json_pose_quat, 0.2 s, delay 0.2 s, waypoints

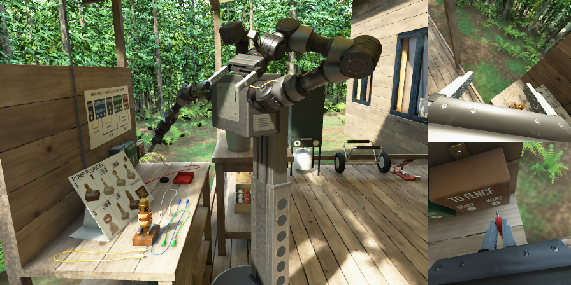R 306 -860 934, 47 -27 -84, -51 -86 0, 11. L 390 471 1438, 86 11 -50, 21 -97 15, 110. Base. Camera 818 1271 1471, -42 -88 -23, -90 44 -3
{"right": {"position": [0.306, -0.860, 0.934], "rotation": [0.074, 0.926, -0.253, 0.272], "gripper": 0.011}, "left": {"position": [0.390, 0.471, 1.438], "rotation": [0.011, 0.856, 0.129, 0.501], "gripper": 0.110}, "base": [0.000, 0.000, 0.000]}

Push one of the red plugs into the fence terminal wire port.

{"right": {"position": [0.325, -0.872, 0.929], "rotation": [0.073, 0.929, -0.241, 0.273], "gripper": 0.000}, "left": {"position": [0.391, 0.471, 1.438]}, "base": [0.000, 0.000, 0.001]}
